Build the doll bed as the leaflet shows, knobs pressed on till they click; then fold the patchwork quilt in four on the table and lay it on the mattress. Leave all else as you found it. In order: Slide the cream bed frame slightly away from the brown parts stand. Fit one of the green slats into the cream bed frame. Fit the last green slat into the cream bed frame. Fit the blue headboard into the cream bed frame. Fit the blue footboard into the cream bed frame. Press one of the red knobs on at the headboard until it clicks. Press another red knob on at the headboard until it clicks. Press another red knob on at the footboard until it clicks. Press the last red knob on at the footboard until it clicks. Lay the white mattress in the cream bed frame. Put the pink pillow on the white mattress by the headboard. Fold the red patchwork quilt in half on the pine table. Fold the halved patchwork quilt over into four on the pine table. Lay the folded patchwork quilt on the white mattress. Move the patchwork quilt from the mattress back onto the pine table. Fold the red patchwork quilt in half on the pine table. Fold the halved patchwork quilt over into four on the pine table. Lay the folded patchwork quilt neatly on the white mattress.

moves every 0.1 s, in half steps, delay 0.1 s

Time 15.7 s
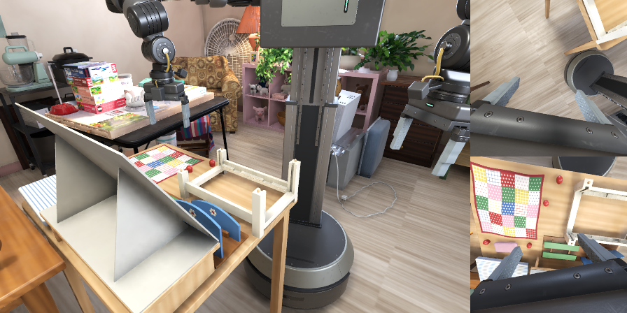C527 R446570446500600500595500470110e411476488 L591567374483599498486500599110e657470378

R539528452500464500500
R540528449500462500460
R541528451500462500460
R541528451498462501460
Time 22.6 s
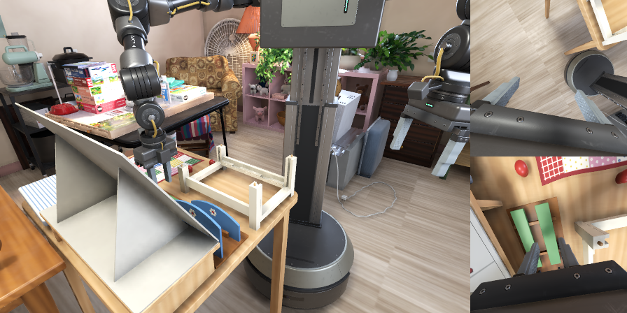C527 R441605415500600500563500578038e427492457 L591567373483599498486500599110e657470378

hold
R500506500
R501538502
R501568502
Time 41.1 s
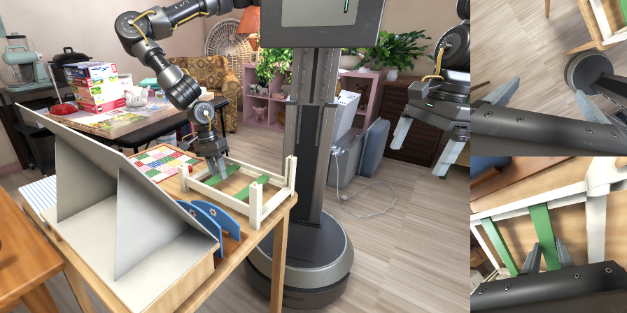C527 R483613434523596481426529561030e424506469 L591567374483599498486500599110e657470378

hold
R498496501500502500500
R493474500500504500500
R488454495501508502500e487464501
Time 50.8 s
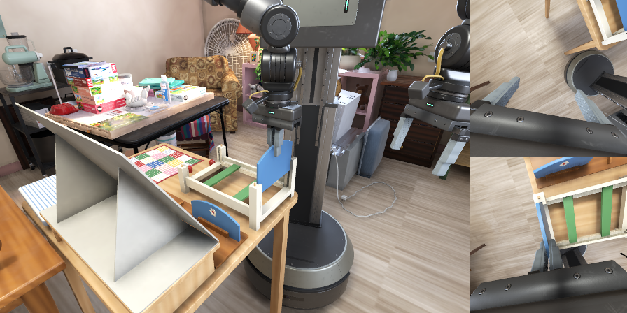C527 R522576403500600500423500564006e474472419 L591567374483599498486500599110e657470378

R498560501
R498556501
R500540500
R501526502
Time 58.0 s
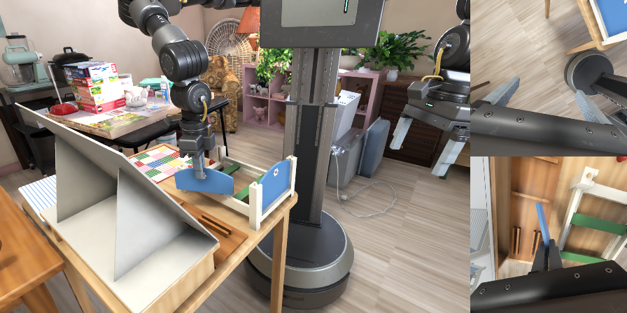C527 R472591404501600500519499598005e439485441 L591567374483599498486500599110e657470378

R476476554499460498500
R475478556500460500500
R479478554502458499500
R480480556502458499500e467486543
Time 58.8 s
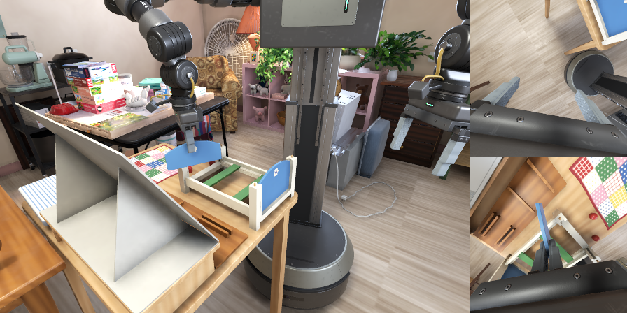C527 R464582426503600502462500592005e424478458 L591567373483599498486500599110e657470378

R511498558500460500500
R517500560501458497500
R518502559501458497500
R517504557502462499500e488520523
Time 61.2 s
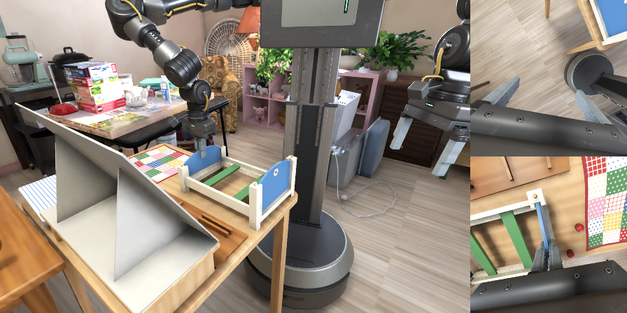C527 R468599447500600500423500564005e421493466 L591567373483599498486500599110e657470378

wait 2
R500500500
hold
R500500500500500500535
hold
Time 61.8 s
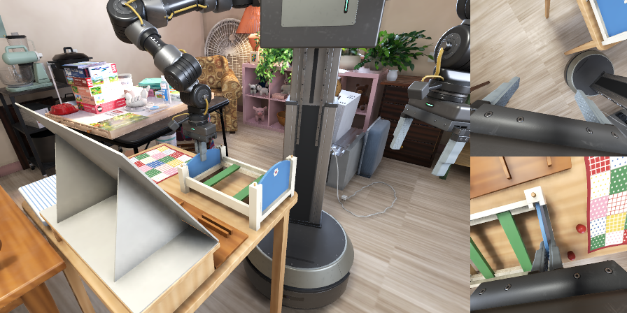C527 R468602447500600500423500564005e422495466 L591567373483599498486500599110e657470378

hold
hold
hold
hold
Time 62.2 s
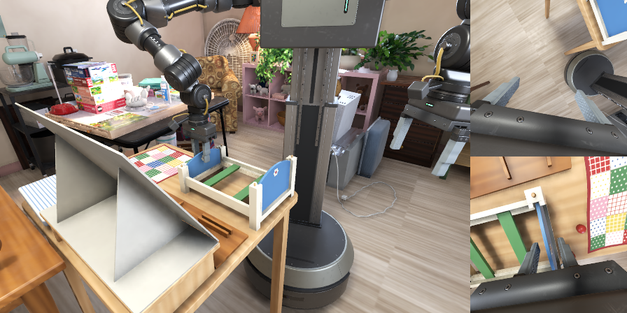C527 R468602447500600500423500564037e422495466 L591567374483599498486500599110e657470378

R500494500
R501468502
R501442506500498500500e491458501
R504446523497486502500e489464509
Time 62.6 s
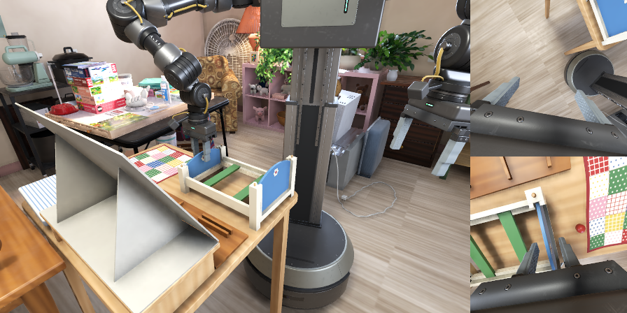C527 R468599447500600500423500564040e421494467 L591567373483599498486500599110e657470378

R508468542494474501500e486484524
R510492557492466502500e482510541
R510506564490462503500e483534558
R512512567490460503500e486542566
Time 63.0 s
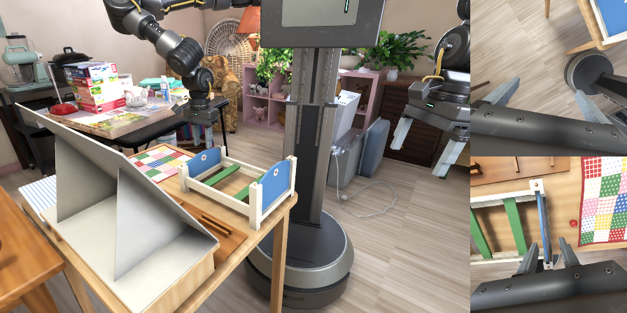C527 R469592454499600496414501552040e418490471 L591567373483599498486500599110e657470378

R512514567490460503500e484536572
R512512565490462503500e484528576
R513516562489462502500e487522589
R511524551491462501500e489524599
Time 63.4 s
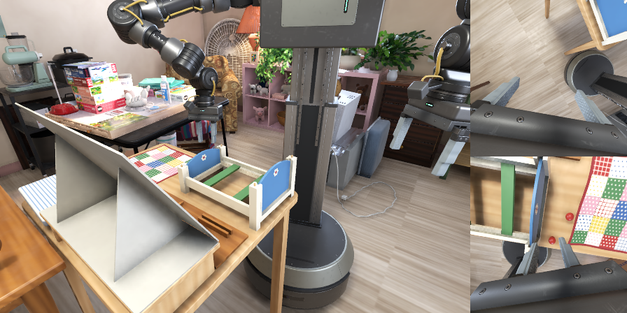C527 R471594468499599489403502526040e415497485 L591567374483599498486500599110e657470378

R508536537489462502500e494526601
R504548519490462503500e501532585
R501558506490462503500e505530560
R500552496494474501500
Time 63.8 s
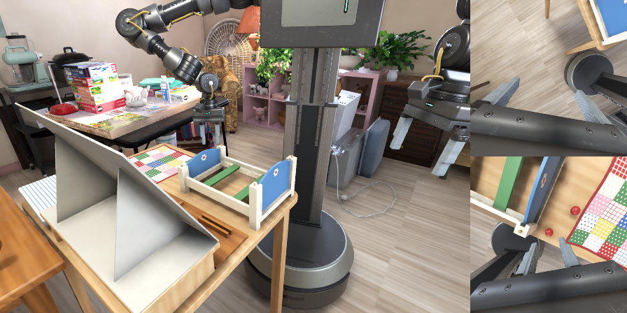C527 R473601476501598483400501499040e414503503 L591567374483599498486500599110e657470378

R499540494496488500500
R500522493
R501508497
hold
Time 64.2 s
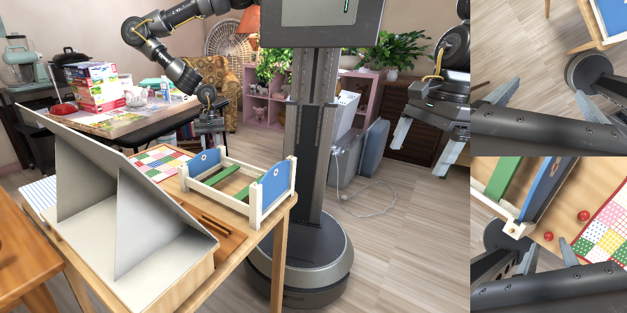C527 R473610475502598480401500487040e415507506 L591567373483599498486500599110e657470378

hold
R501530495
R501558490
R503558489
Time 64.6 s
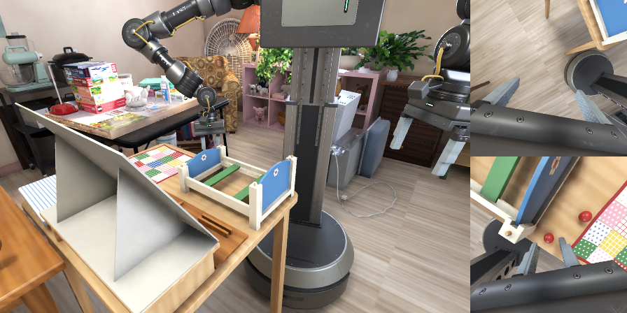C527 R473614475502598480401500487040e416509506 L591567374483599498486500599110e657470378

R500538493
R500520496
hold
hold
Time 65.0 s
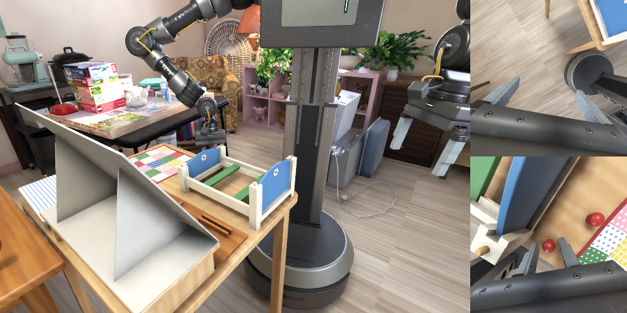C527 R473621473503598480401500487040e418514503 L591567374483599498486500599110e657470378

hold
R500498500500500500460
hold
hold
hold
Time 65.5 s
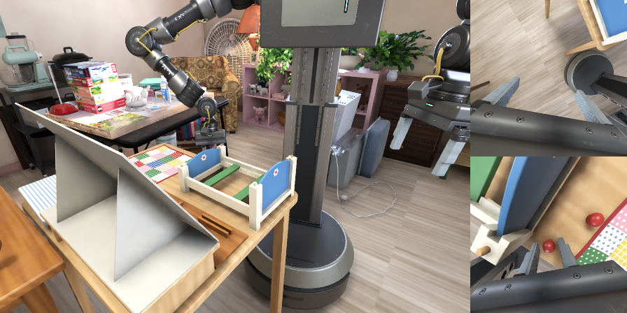C527 R473621473503598480401500487029e418514503 L591567373483599498486500599110e657470378

hold
hold
R500498500
R500480500
R497458495
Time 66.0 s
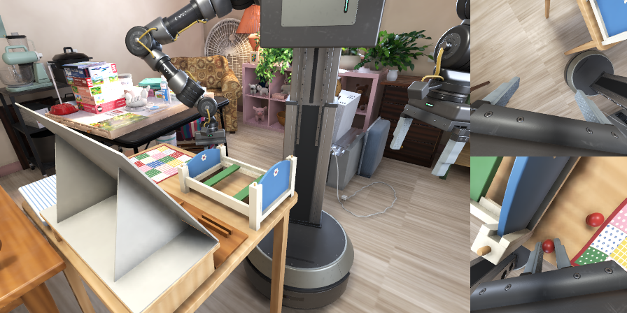C527 R473621473503598480401500487023e418514503 L591567373483599498486500599110e657470378

R487434473
R474420448500498500500
R466416434e478434462
R460416428
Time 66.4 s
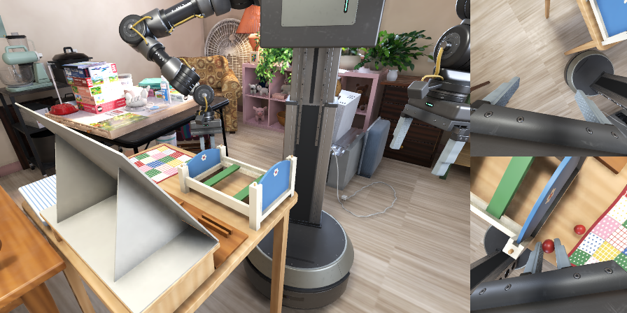C527 R470607466503598479401500486023e415506502 L591567374483599498486500599110e657470378

R460416428
R462414427501498502500
R466414427
R474418425502498499500
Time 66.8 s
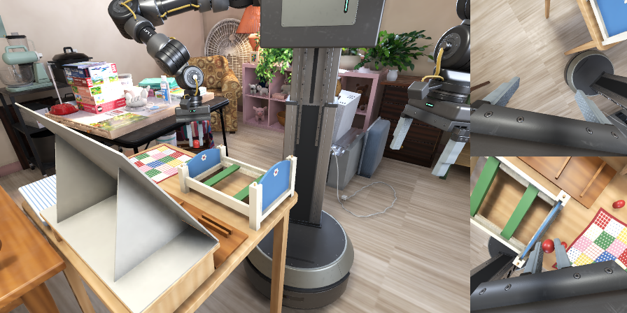C527 R462589451503598479401500485023e412493495 L591567373483599498486500599110e657470378

R506426423502498499500
R542438425e519464398
R580464439501498502500
R602488456
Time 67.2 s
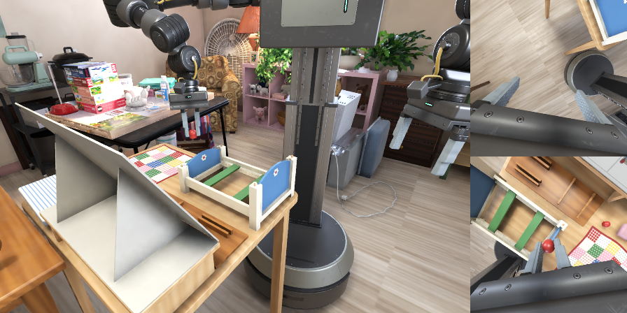C527 R464576438504598479401501484023e413485483 L591567374483599497486500599110e657470378

R615506470500498500500
R616510476500498500500
R617512478500498500500e599518368
R617512478500498500500e610500371
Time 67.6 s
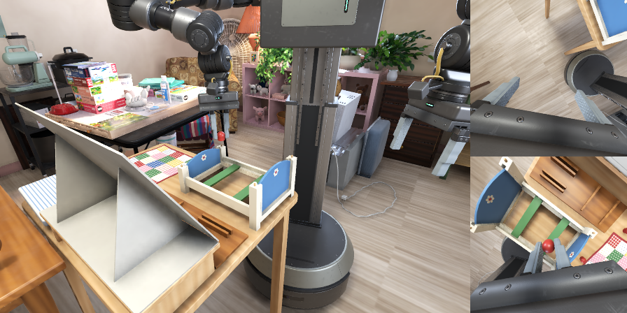C527 R486576431504598480401500483023e427487455 L591567373483599498486500599110e657470378

R619512477500498500500e624492379
R616510476500498500500e627500400
R617512478e628502413
R614512477e630490426
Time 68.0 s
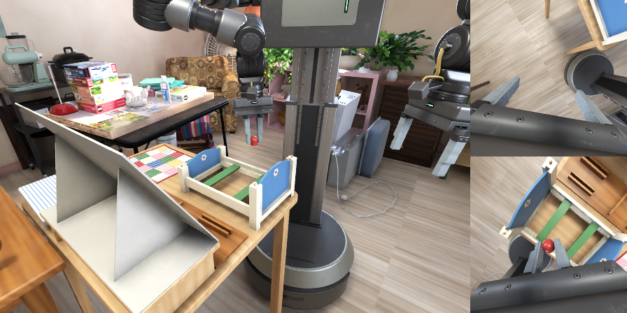C527 R513578426504598480402500481023e452487431 L591567373483599498486500599110e657470378

R614512477500498500500e633490438
R608512478e619504458
R575518486e576518479
R534522494
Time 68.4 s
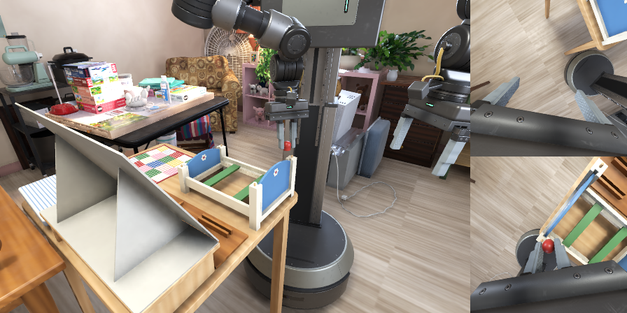C527 R536581421504598480402500481023e479487419 L591567373483599498486500599110e657470378

R506516499
R498508501
hold
hold
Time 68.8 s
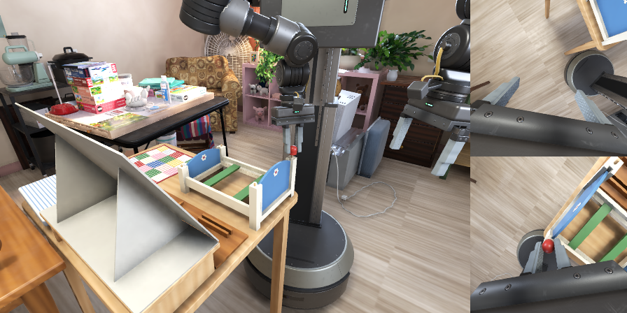C527 R538584421504598480402500481023e483490418 L591567374483599498486500599110e657470378

R500502500500498500500
R498506501
R497510502
R498510501499500498500
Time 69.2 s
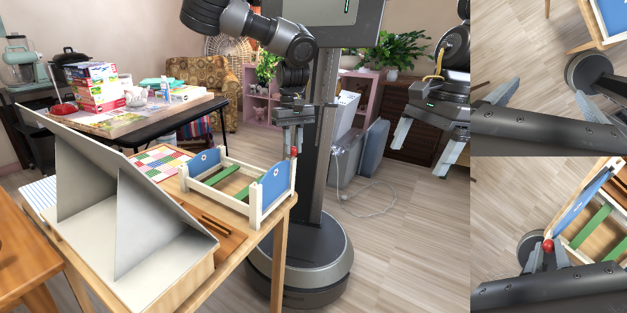C527 R538585421504598480402500480023e483491418 L591567373483599498486500599110e657470378

R500510500
R501510502
R501512502
R500512500
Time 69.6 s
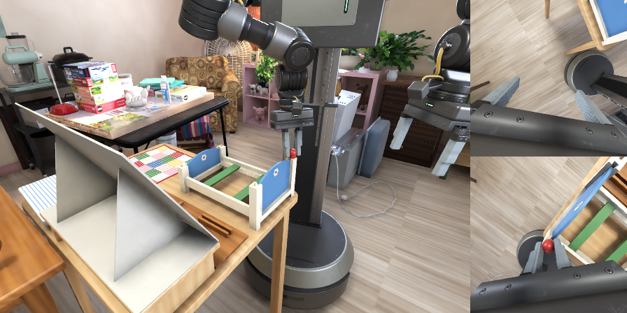C527 R538587421505598480402500480023e482493419 L591567374483599498486500599110e657470378

R500516500
R500520500
hold
hold
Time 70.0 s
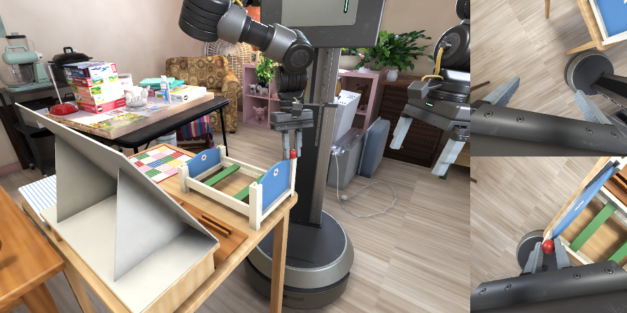C527 R538588421505598479402500480023e482494419 L591567374483599497486500599110e657470378

R500506500
R500500500
R500494500
R500488500500500500500
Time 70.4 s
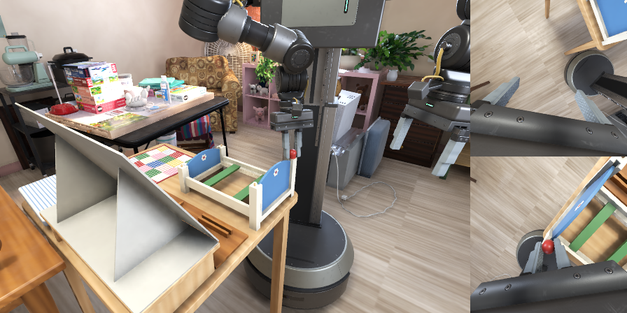C527 R538588421505598480402500480023e482494419 L591567373483599498486500599110e657470378

R501488502
R501492502
hold
hold
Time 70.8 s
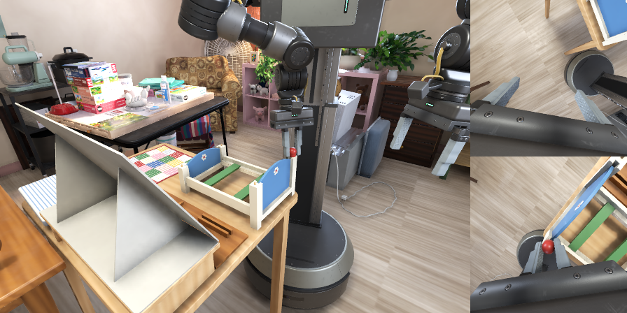C527 R538587421505598480402501480023e481493419 L591567373483599498486500599110e657470378

hold
R500498500498500501517
hold
hold
R500498500501500502500
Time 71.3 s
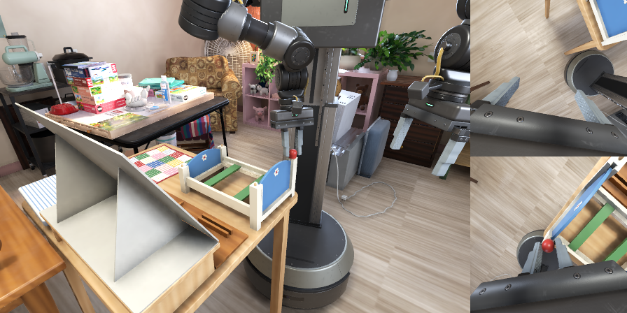C527 R538587421505598479402501480027e482493419 L591567373483599498486500599110e657470378

hold
hold
R496488505
R489464513
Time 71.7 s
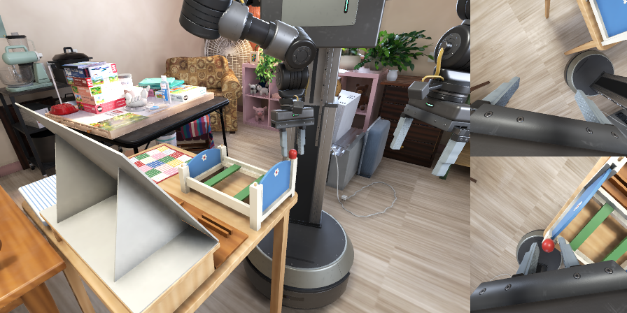C527 R538586421504598479402500480040e482492419 L591567373483599498486500599110e657470378

R470456524502500499500
R438476536504502500500
R412500547505502501500
R399510550505502501500e407502539
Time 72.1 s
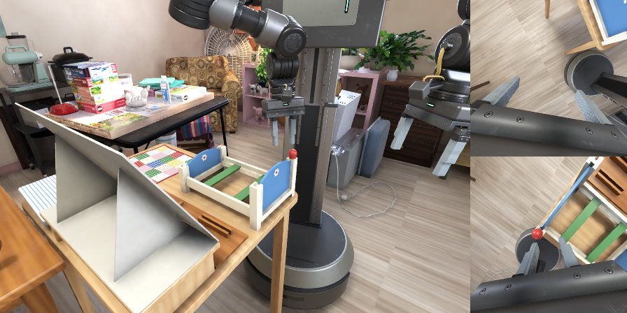C527 R532580426504598481402500480040e476487419 L591567373483598498486500599110e657470378

R401512549507502500500e398502548
R403512548507502500500
R404514549508502502500
R404512549506502503500
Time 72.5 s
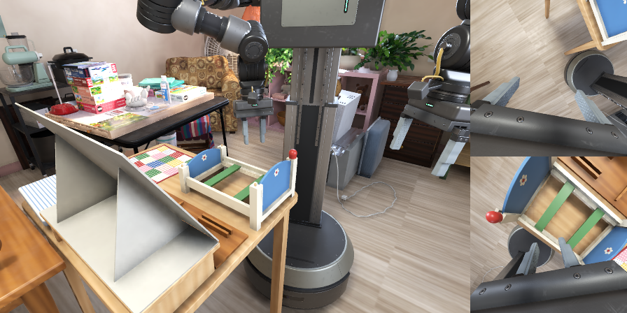C527 R509583436503599485402501482040e455488429 L591567373483599498486500599110e657470378

R401512549505502501500
R401512549507502500500
R401514549507502500500e405494614
R404512549505502501500
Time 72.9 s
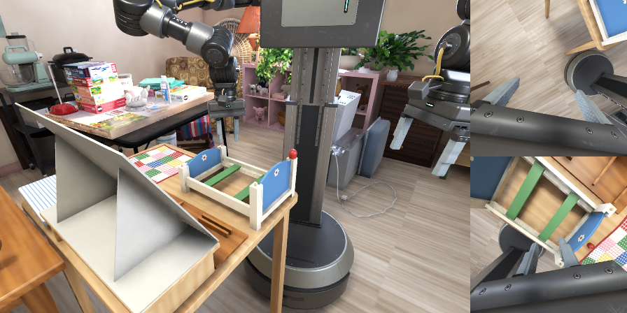C527 R488585446502600490401500483040e433490448 L591567373483599498486500599110e657470378

R405514547505502501500
R403516548505502501500
R409528546507502500500
R416550542507502500500
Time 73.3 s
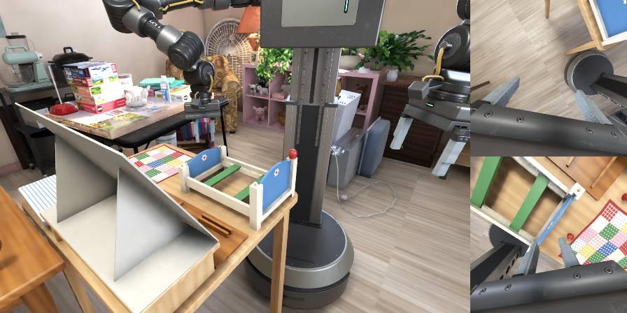C527 R468588456501600494401500484040e417488473 L591567373483599498486500599110e657470378

R431570533507502500500
R444586528506502503500
R460580519504502502500
R477562511
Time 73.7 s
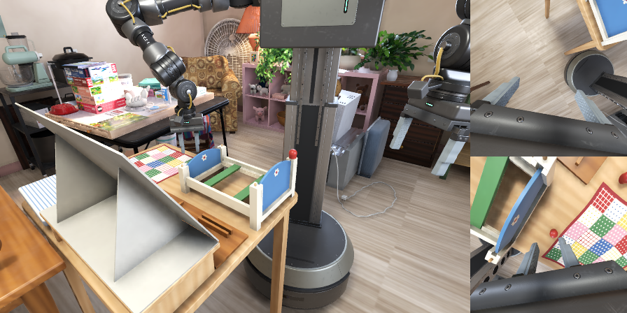C527 R455604463500600500401500486040e413493488 L591567374483599498486500599110e657470378

R491536505
R501516502500500500500
hold
hold
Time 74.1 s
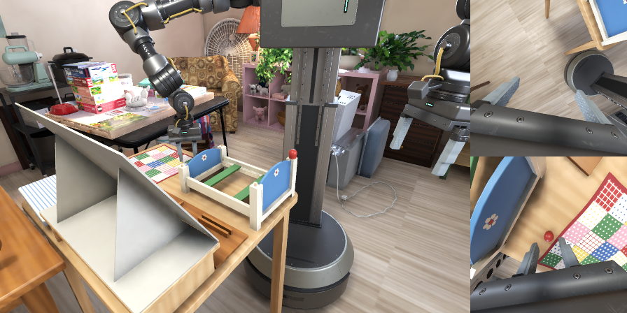C527 R453610464500600500401500486040e414498489 L591567374483599498486500599110e657470378

hold
R500500500
R500504500
R500528500
R500554500
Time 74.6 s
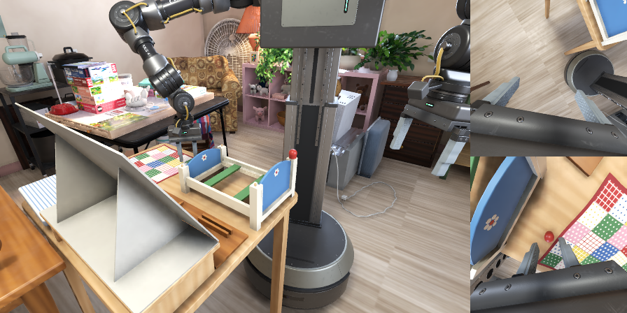C527 R453611463500600500401500486040e414498489 L591567374483599498486500599110e657470378

R498558501
R498542501
R500522500
hold
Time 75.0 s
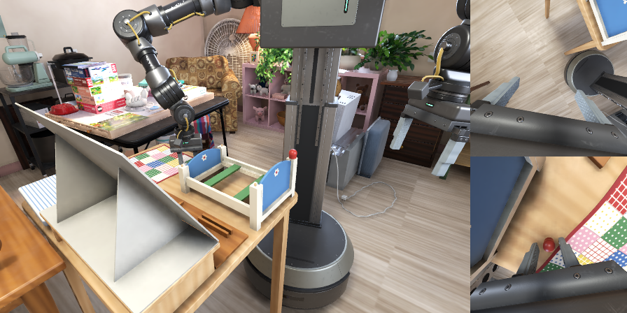C527 R453621463500600500401500486040e417504486 L591567373483599498486500599110e657470378

hold
hold
R500500500500500500460
hold
hold
